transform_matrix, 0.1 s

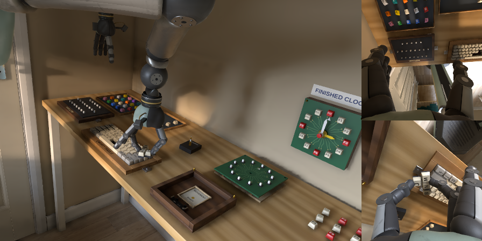R 447 -171 896, -3 2 -100, -73 68 3, 28, tips 0 -24 144, 23 88 141, 0 22 146, -23 82 144. L 477 321 1082, 0 0 -100, 0 -100 0, 126, tips 0 76 145, 23 -74 147, 0 -74 147, -23 -74 147. Base. Camera 103 -835 1317, 53 76 -39, 84 -53 12
right matrix: -0.678 -0.735 -0.025 0.447 -0.735 0.678 0.015 -0.171 0.006 0.029 -1.000 0.896; gripper: 0.028; thumb: 0.000 -0.024 0.144; index: 0.023 0.088 0.141; middle: 0.000 0.022 0.146; ring: -0.023 0.082 0.144
left matrix: 1.000 0.000 -0.002 0.477 0.000 -1.000 0.000 0.321 -0.002 0.000 -1.000 1.082; gripper: 0.126; thumb: 0.000 0.076 0.145; index: 0.023 -0.074 0.147; middle: 0.000 -0.074 0.147; ring: -0.023 -0.074 0.147
base: 0.000 0.000 0.000

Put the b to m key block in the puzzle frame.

right matrix: -0.464 -0.885 -0.030 0.439 -0.886 0.464 0.008 -0.127 0.007 0.030 -1.000 0.896; gripper: 0.014; thumb: 0.000 -0.016 0.142; index: 0.023 0.088 0.140; middle: 0.000 0.010 0.142; ring: -0.023 0.081 0.144
left matrix: 1.000 0.000 -0.003 0.477 0.000 -1.000 0.000 0.321 -0.003 0.000 -1.000 1.082
